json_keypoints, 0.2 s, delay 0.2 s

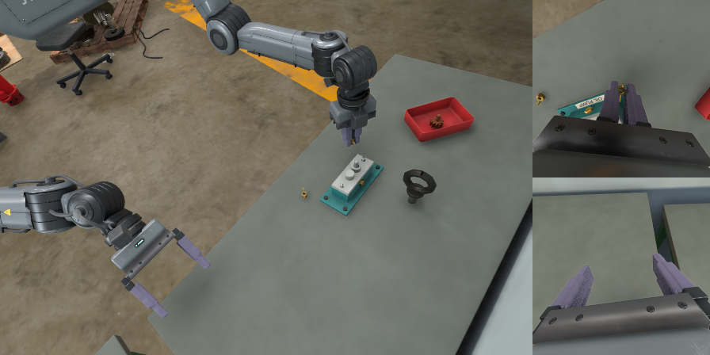R 524 -245 954, 79 0 -62, 10 -99 12, 94. L 544 276 870, 0 0 -100, 54 84 0, 13. Base. Camera 818 -193 1456, -51 34 -79, 73 65 -20
{"right": {"points": [429.6, -244.8, 1028.0, 518.3, -188.2, 946.8, 529.4, -300.9, 960.5]}, "left": {"points": [543.4, 276.1, 990.3, 552.4, 289.6, 870.3, 534.8, 261.9, 870.4]}, "base": [0.0, 0.0, 0.000]}

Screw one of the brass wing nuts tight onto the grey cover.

{"right": {"points": [429.5, -244.7, 1027.9, 518.2, -188.2, 946.7, 529.3, -300.8, 960.4]}, "left": {"points": [560.8, 265.5, 1004.1, 556.8, 278.4, 884.1, 565.3, 251.4, 884.2]}}
